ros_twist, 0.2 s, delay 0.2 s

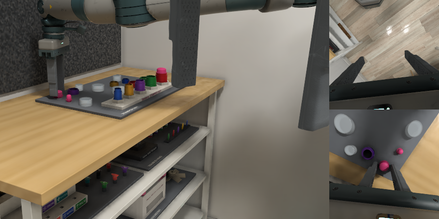R 508 -797 32, 0 0 -100, 71 71 0, 43. L 716 115 266, 0 0 -100, 0 100 0, 128. Base. Camera 951 310 341, -60 -74 -30, -79 62 3

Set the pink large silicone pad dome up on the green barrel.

right_twist: {linear: {x: 0.001, y: -0.001, z: 0.015}, angular: {x: 0.00, y: 0.00, z: 0.00}}
right_gripper: {position: 0.000}
left_twist: {linear: {x: 0.000, y: 0.000, z: 0.000}, angular: {x: 0.00, y: 0.00, z: 0.00}}
left_gripper: {position: 0.128}
cmd_vel: {linear: {x: 0.000, y: 0.000}, angular: {z: 0.00}}
